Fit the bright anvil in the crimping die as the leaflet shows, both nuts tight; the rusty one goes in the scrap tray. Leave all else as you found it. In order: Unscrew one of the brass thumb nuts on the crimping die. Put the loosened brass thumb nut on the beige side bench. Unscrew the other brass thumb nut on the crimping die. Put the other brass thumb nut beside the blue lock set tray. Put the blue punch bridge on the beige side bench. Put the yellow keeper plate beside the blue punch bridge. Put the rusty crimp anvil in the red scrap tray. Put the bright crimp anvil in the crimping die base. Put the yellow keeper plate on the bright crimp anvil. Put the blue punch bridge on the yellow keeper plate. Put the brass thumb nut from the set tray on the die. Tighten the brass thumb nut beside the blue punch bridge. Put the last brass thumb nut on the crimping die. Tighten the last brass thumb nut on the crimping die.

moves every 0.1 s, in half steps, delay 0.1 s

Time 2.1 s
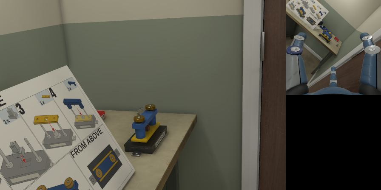C516 R615542470400507504503488599142t500418647i571541647m429541647e667469424

hold
R484492501494502494500t500506500i495497500m505497500
R458480501484508484500t500512500i490494500m510494500
R435468500476512476500t500511500i490494500m510494500
R423462501470518472500t500509499i491495499m509495499
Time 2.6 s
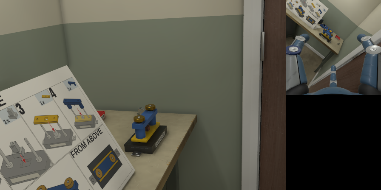C516 R610540470401515507506495600129t500427647i563536647m437536647e662465421

R419458502470522470500t500506500i491495500m509495500
R416458501472522471500t500505500i490495500m510495500
R416458501473526473500t500506500i490494500m510494500
R417460503473528475500t500507500i490494500m510494500
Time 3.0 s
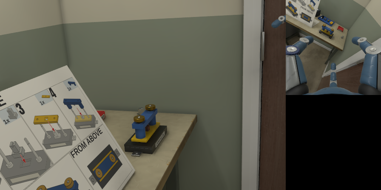C516 R593532471409538515522514597106t500436647i552530647m448530647e640454404

R416460501475530474500t500508500i490494500m510494500
R416458501476534476500t500508500i490494500m510494500
R425462501481532479500t500508500i496498500m504498500e444508421
R435468501484528484500t500508500i496498500m504498500
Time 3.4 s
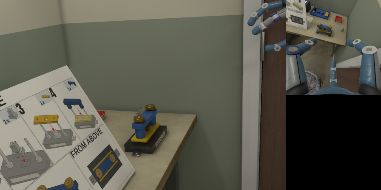C516 R575523472423558526547525585082t500446647i540523647m460523647e624452384

R457478503491520490500t500508500
Rt500503500i494496499m506496499
Rt500516497i478487493m522487493
Rt500504500i501500500m499500500
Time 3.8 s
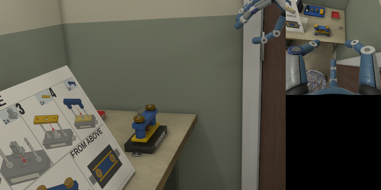C516 R568520472430564531558526577069t500454647i535520646m465520646e618454376

R500500500i506504501
B502500501
Ri505503501m495503501 B508500505
B516499510
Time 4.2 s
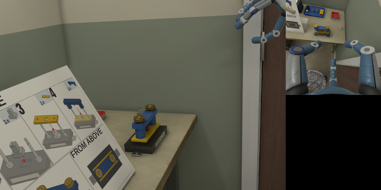C516 R568520472429564531557526578068t500458647i536521646m463521647e618454376

B524499514
B532499519
B538499522
B542499525
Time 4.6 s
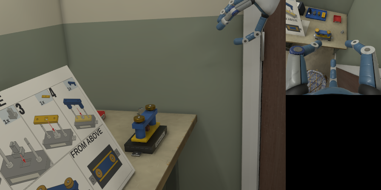C516 R554520475428564527554526580070t500458647i537522647m463521647e610454380

B545499527
B547498529
B548498529
B547499528
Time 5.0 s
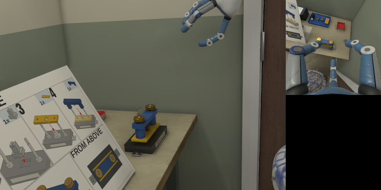C516 R530520478426564521547526584070t500458647i537522647m463521647e595454388

B544499526
B539499523
B533499520
B527499516
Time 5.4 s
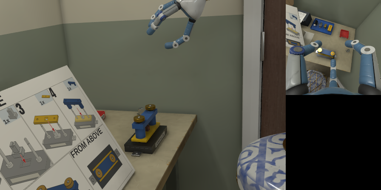C516 R508520480425564516541526588070t500458647i537521647m463521647e579454394

B519499511
B511499506
hold
hold
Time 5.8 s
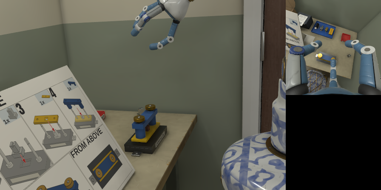C516 R500520480424564514538526589070t500458647i537521647m463521647e571454397

hold
hold
R500514506492506494500t500502500i498499500m502499500
R501528510483514486500t500508500i493496500m507496500
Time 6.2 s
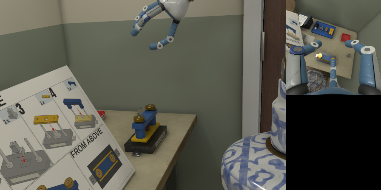C516 R500520480425564514539526588070t500458647i537521647m463521647e571454397

R502538512478518482500t500512500i489494500m511494500
R502540512476520478500t500508500i493496500m507496500
R502544512476522478500t500510497i487493496m513493496
R501544510478522477500t500502500i498499500m502499500
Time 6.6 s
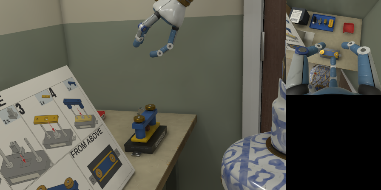C516 R501529482436576511554534577048t500468647i528516647m472516647e572453404

R502544508478524477500t500506499i493495498m508496498
R502544508480524477500t500517493i480488490m520488490
R500544508482526476500t500504499i495497499m505497499
R500542508482526476500t500493502i508505503m492504503
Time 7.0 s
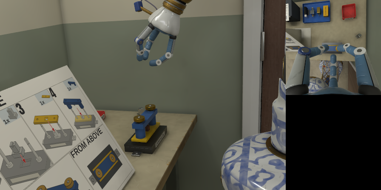C516 R502539484451587508572535561016t500482642i513507641m487507641e575452416

R500542508485528478500t500488505i513508506
R500544506486528477500
R500544506486528477500t500498501m497502501
R500544506488528476500
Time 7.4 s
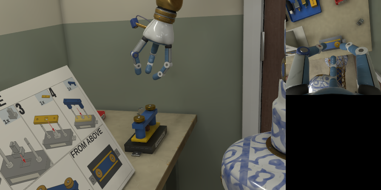C516 R502549486467594506587528541041t500471647i524514646m475514646e578454432

R499546504490530474500
R499546503490530474500
R499546503492530475500
R499544503493528477500
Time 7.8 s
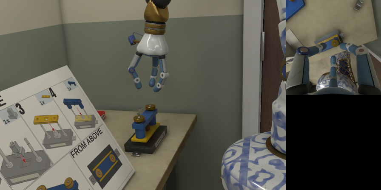C516 R502559487486599502597513519042t500471647i525514646m475514646e572459444

R498538501496524480500
R498530501497520484500
R500516500499512490500
hold
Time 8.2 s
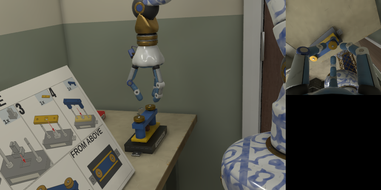C516 R502567487499600500600501502042t500471647i525514646m475514646e564463450

hold
hold
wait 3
R497516499
R497532497t500503500i498499500m502499500
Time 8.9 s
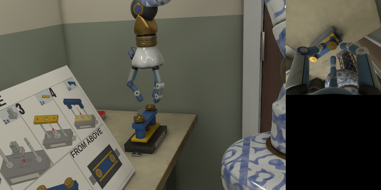C516 R502567487500600500600500502042t500471647i525514646m475514646e563464451

R497534499500498500500t500506500i496497500m507496500e495512518
R497526499m504498500
R500514500t500506500i496497500m504498500
Rt500505500i496498500m504498500
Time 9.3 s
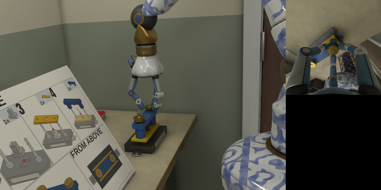C516 R502574487500600500600500503032t500476647i521512647m480512647e562466454

Ri496498500
Rt500507497i491495496m509495496
Rt500517491i480489488m520488488
Rt500523487i474485482m526485481
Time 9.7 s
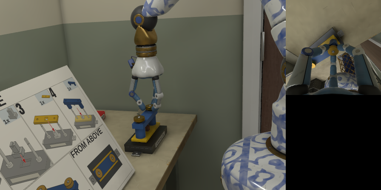C516 R502574487500600500600500503025t500479647i517510646m482510646e562466454

R500498500500494500500t500520489i477486485m524486484
R502498499500454500500i478486486
R502498499501412502500t500517491i481488488m521488487e519508519
R502498499501390502500t500519490i479487486m522487486
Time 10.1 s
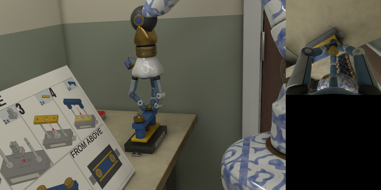C516 R502574487500600500597500525023t500480646i517510645m483510645e562467455

R502496499500386500500t500521488i475485483m525485483
R500498500500386500500t500524486i473484481m528484480e520516529
R502498499498388501500t500525485i471483479m529483478
R502496499498388501500t500524486e523520533
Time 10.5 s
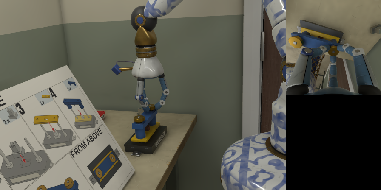C516 R502574487500600500547500588023t500481646i517510645m483510645e566469460

R502498499500386500500
R502496499500386500500e523524533
R502496499500386500500
R502498499498386501500e523530535
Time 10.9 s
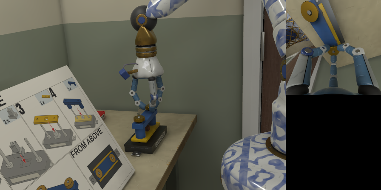C516 R502574487500600500466500594022t500481645i517510645m484510645e571474467

R502496499500388500500
R500496500500386500500e521532533
R502496499500386500500
R502496499498386501500
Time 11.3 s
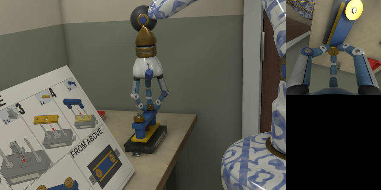C516 R502574487500600500408500538022t500481645i517510645m484510645e575480474

R502496499500386500500e515536529
R502496499500386500500
R502496499500386500500e513538527
R501496497500386500500m528481479
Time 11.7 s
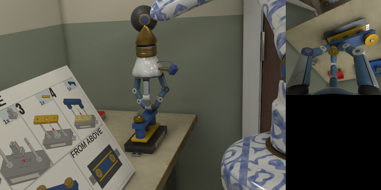C516 R502574487500600500410500457022t500481645i517510645m484510645e579487480

R502496499500388500500
R502496499500388500500e509536522
R500496500500386500500t500518490i478486485m523486485
R500496500500386500500t500507497i492495496m509495496e506536519
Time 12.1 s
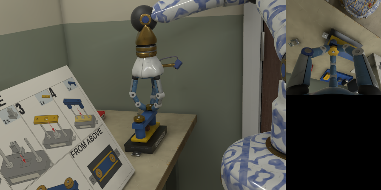C516 R502574487500600500470500405023t500481645i516510645m483509645e581495485

R501496497500392500500t500499500i501500500m500501500
R502496499500430500500t500499500i501500500m500501500
R500498500500480500500t500499500i502500500m500501500
R499498498500540500500t500499499i502501499m500501499e499492496
